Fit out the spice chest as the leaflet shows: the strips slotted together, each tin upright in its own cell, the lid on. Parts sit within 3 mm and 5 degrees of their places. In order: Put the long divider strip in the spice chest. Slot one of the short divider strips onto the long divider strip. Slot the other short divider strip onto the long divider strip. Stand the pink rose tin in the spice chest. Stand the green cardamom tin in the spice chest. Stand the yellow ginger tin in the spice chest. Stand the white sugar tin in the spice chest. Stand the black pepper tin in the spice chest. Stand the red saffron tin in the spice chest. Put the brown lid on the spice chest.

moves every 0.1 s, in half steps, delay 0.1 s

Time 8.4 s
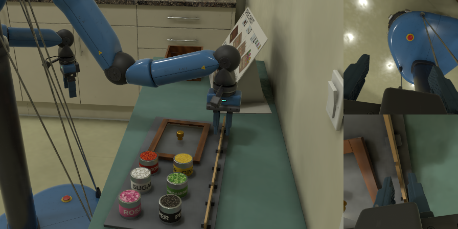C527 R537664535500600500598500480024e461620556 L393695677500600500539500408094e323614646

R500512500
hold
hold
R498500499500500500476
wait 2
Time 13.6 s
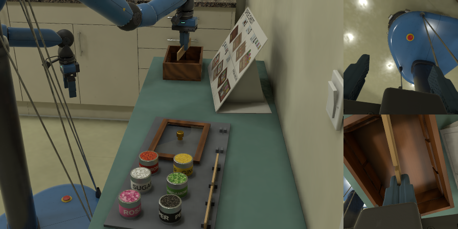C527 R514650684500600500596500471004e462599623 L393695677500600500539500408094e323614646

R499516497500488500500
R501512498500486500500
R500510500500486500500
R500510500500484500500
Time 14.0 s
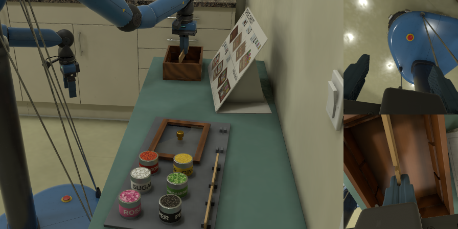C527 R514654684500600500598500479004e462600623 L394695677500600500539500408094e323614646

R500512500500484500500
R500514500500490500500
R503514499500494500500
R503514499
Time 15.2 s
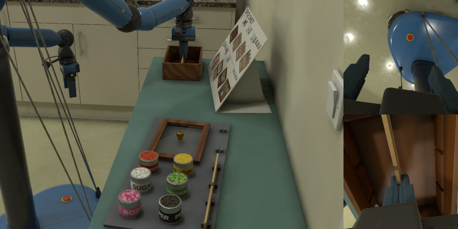C527 R513660684500600500599500490004e461600623 L394695677500600500539500408094e323615646

hold
R500500500
R500504500
R500508500
R500510500
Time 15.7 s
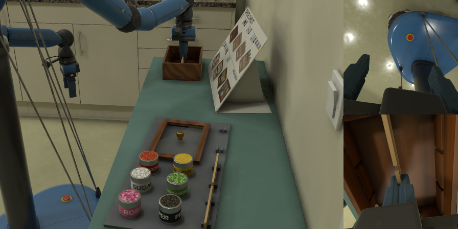C527 R513660684500600500599500490004e461600623 L393695677500600500539500408094e323614646

R500510500
R500510500
R498512499
R500512500
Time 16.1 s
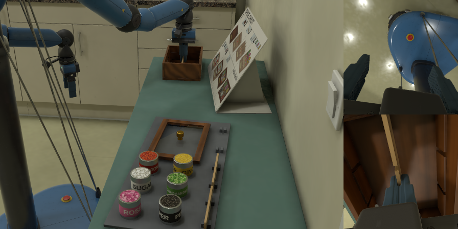C527 R513663684500600500599500489004e461600623 L393695677500600500539500408094e323614646

R500510500
R500508500
R498510499
R500512500
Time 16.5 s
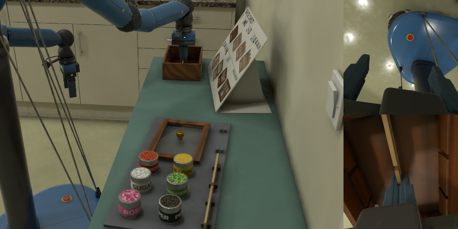C527 R513665684500600500599500490004e461600623 L393695677500600500539500408094e323614646

R500512500
R500506500
hold
R500502500
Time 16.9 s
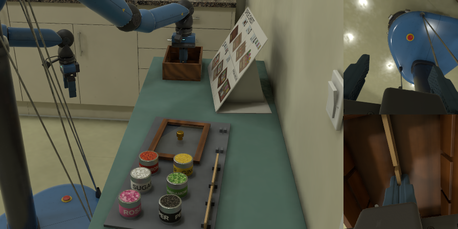C527 R513667684500600500599500490004e462600623 L393695677500600500539500408094e323614646

hold
R500502500500500500512
hold
hold
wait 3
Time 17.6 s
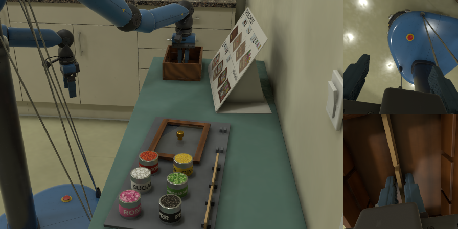C527 R513667684500600500599500490016e462600623 L393695677500600500539500408094e323615646

hold
R498486499
R498468499
R500446500
R500428500
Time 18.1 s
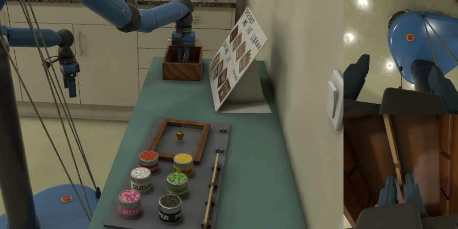C527 R513664684500600500599500490016e461601623 L393695677500600500539500408094e323614646

R501432479
R503454444499500502508
R507476414500500500500
R510490397503502499500
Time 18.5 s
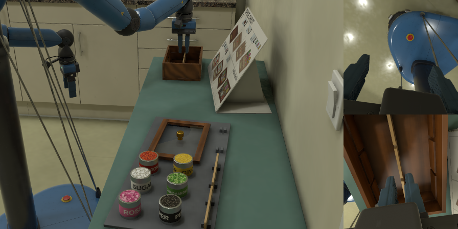C527 R513651678500600500599500490016e460604619 L393695677500600500539500408094e323614646

R510498390506502494500
R512502391510502487500
R512502391511502486500
R513502389508502486500
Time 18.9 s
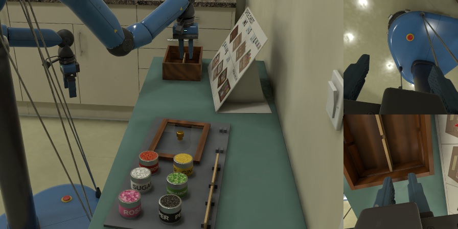C527 R515649656506600506599495488024e455617603 L394695677500600500539500408094e323614646

R513502389504502489500
R511502388502502489500
R511502388499502490500
R510502390498502492500
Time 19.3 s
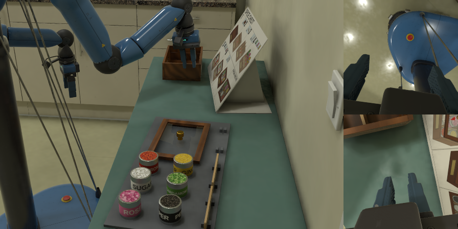C527 R517649631515598510598486487024e447626588 L393695677500600500539500408094e323614646

R511502388497504493500
R511502388494504494500
R511502388494502494500
R509502387493502496500
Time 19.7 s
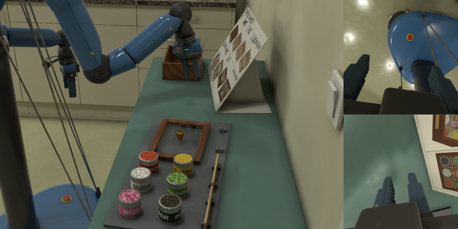C527 R519649607521597508597481485024e441630578 L393695677500600500539500408094e323614646

R509502387492504498500
R509502387492504498500
R509500387492502498500
R509500387491502499500
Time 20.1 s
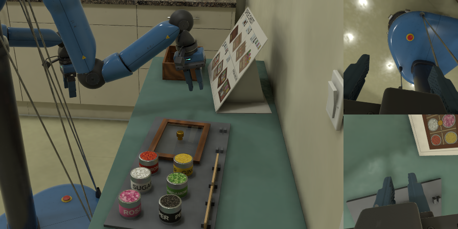C527 R521650582523597504596478484024e437631572 L393695677500600500539500408094e323614646

R509502387492504502500
R509502387492504502500
R509500387492502502500
R509500387493502503500
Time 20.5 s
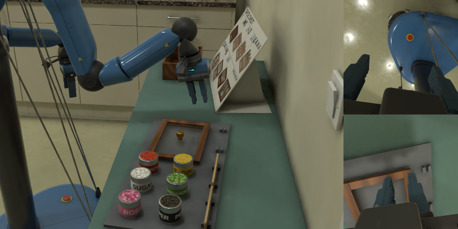C527 R522650557523597498596477483024e439631566 L393695677500600500539500408094e323614646

R507500386494502506500
R506502387494504506500
R508502388496504507500
R508500388497502510500
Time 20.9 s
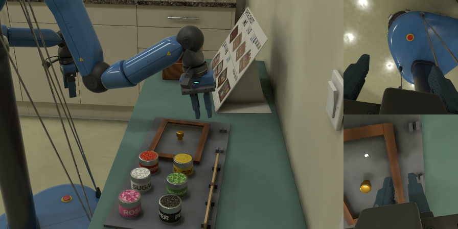C527 R523650533519598494596480483024e444628559 L393695677500600500539500408094e323614646

R505500389498502511500
R505500389500502512500
R505500389503502514500
R504500391507502516500
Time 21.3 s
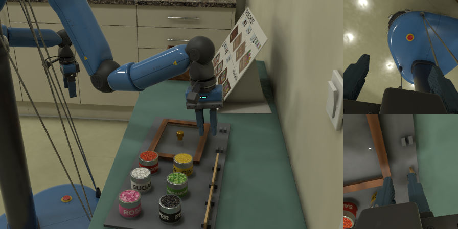C527 R524650508511599494597488481024e453623548 L394695677500600500539500408094e323614646

R506500396508502514500
R505498401506502510500
R505498421503502507500
R504498446
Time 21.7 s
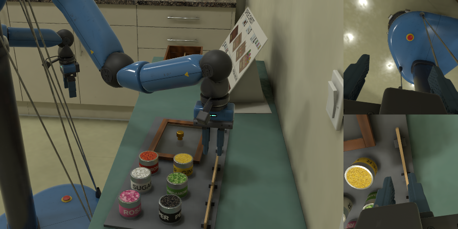C527 R525651485501600500598499480024e463611533 L394695677500600500539500408094e323614646

R503498472
hold
hold
R500500500
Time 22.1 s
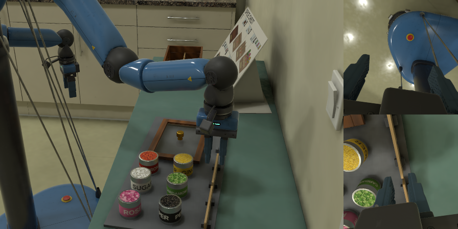C527 R525650477500600501598500479024e465607528 L393695677500600500539500408094e323614646

hold
R501512503
R501528510
R500540512
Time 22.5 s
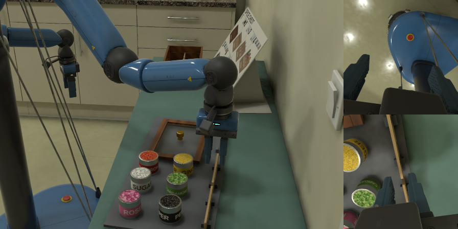C527 R526651478500600500598500479024e465607528 L393695677500600500539500408094e323614646

R501546510498498499500
R500546507
R500540504
R500530500
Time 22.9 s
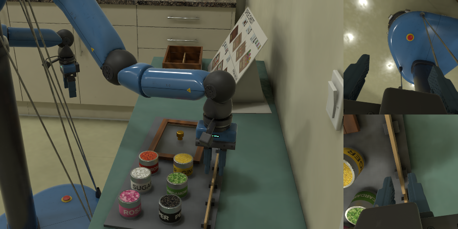C527 R526661480500600500598500480024e464609530 L394695677500600500539500408094e323614646

R500526500
R500518500
hold
R500500500
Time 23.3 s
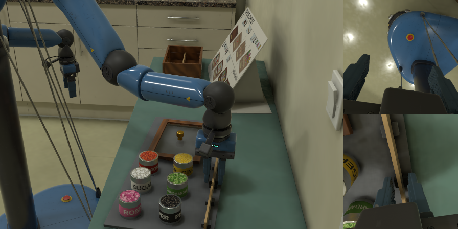C527 R526667480500600500598500480024e464610530 L394695677500600500539500408094e323614646

R500500500500500500476
hold
hold
hold
hold
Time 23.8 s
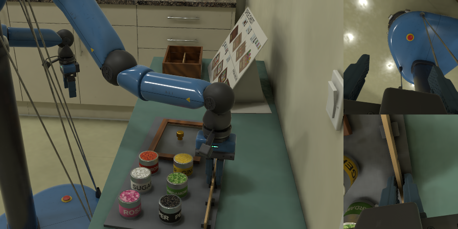C527 R526667480500600500598500480006e464610530 L393695677500600500539500408094e323614646

hold
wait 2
R500478500
R500454504
R497440521502504501500
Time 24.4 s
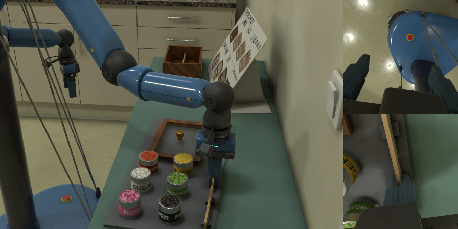C527 R526666480500600500598500480004e464610530 L394695677500600500539500408094e323614646

R494438545502508501500
R493454575498512496500
R491474597496516491500
R489488608495518488500
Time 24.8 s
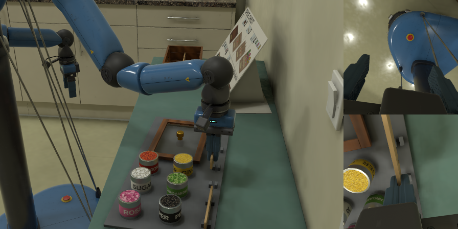C527 R525653489502600499597498474004e461614536 L393695677500600500539500408094e323614646

R491494609495518485500
R491498609498518485500
R491498609501518487500
R490498610503518488500
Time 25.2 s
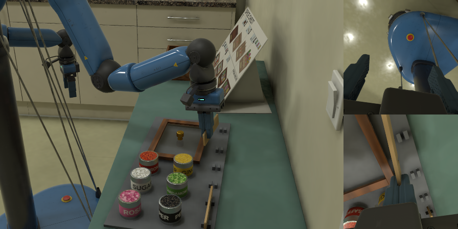C527 R523651513512599494591487462004e451624551 L393695677500600500539500408094e323614646

R490498610504516489500
R492498612508516491500
R491498613510518492500
R489498612510518492500
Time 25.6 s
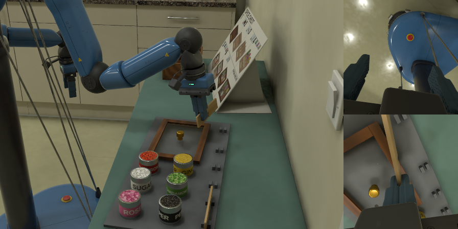C527 R522651537520598494584480450004e442629561 L393695677500600500539500408094e323614646

R489496612510516494500
R489496612512516495500
R489498612514516497500
R489498612514516499500
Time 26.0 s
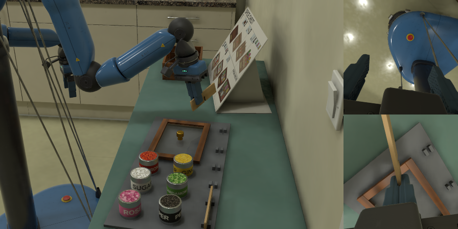C527 R519650561524597498576480438004e436631568 L393695677500600500539500408094e323614646

R489496612514516499500
R489498612513516501500
R487498611513516501500
R488496614512516503500
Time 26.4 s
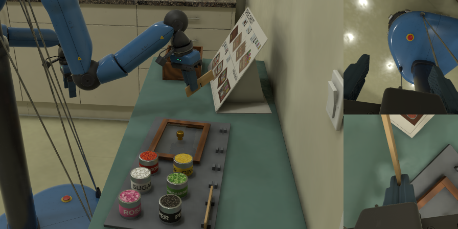C527 R517649586525597504567486427004e434632572 L393695677500600500539500408094e323614646

R488496614513516505500
R488496614513518505500
R486498613512518507500
R486498613509516508500
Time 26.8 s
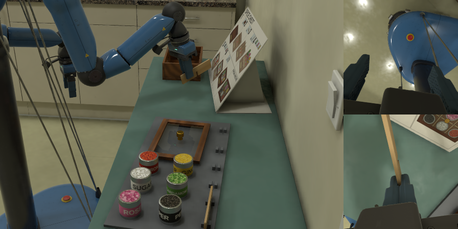C527 R515648610523597509557494418004e437631578 L393695677500600500539500408094e323614646

R487496611509516508500
R487496611507516509500
R486498610505516512500
R486496610502518513500
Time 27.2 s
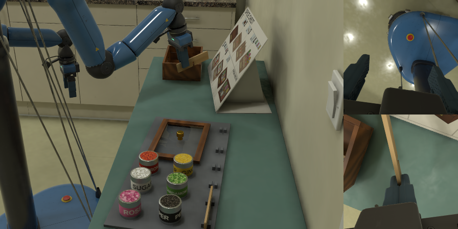C527 R512647634519598512547502412004e443627587 L393695677500600500539500408094e323614646

R486496610500518512500
R484496609496518514500
R483496606494518515500
R483496606489518514500
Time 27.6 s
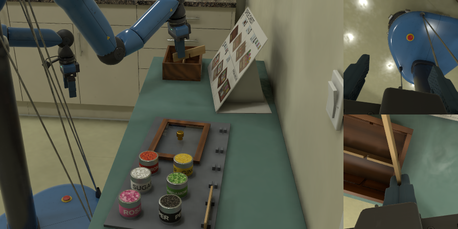C527 R509647658510599509534505406004e450620602 L393695677500600500539500408094e323614646

R484496605486518515500
R486498601492516509500
R490502592498514503500
R493510563502510501500
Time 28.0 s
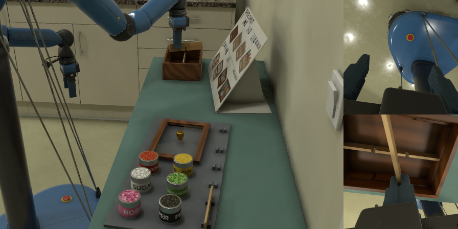C527 R506646681500600499521499402004e457605620 L394695677500600500539500408094e323614646

R496512535503506499500
R499510513
hold
hold
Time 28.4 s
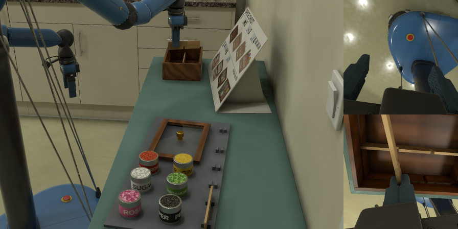C527 R505649691500600500516500401004e458599627 L393695677500600500539500408094e323614646

R500500500
hold
hold
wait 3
R499508502499500502500
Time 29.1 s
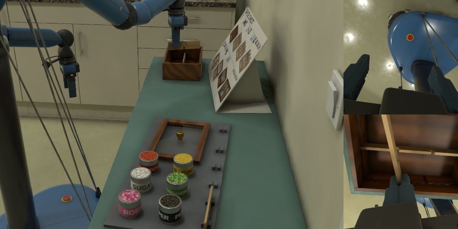C527 R505649691500600500516500401004e458599626 L393695677500600500539500408094e323614646

R497518501499502502500
R497520501501506503500
R499516502502510501500
R501512503500514500500
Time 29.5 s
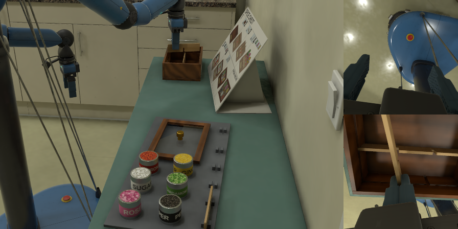C527 R505652691499600500514500401004e458599627 L393695677500600500539500408094e323614646

R500508504500516500500
R499506506500516500500
R499508506500516500500
R499508506500516500500
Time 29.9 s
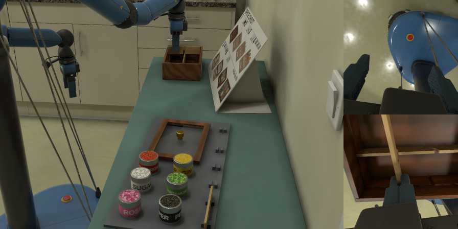C527 R505654692499600500502500400004e458598627 L394695677500600500539500408094e323614646

R500508504500516500500
R499512502500512500500
R500516500500508500500
R499514497500506500500
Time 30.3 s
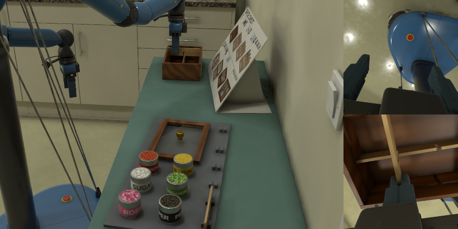C527 R505656693499600500491500400004e459597628 L394695677500600500539500408094e323614646

R500510500
R500506504500498500500
R500504507
R500504507
